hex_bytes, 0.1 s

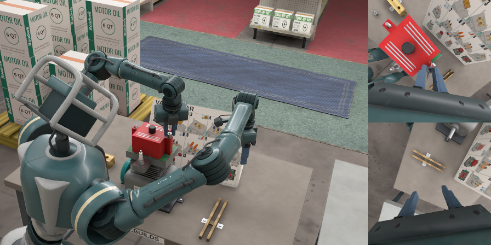R 228 862 1159, 0 100 0, -29 0 96, 60. L -12 853 1267, -3 98 20, 98 -1 21, 17. Base. Camera 1165, 3 54 84, 100 -5 0

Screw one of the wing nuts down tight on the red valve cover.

8008008008008008007568007FE8007D98098E4FF0800800800
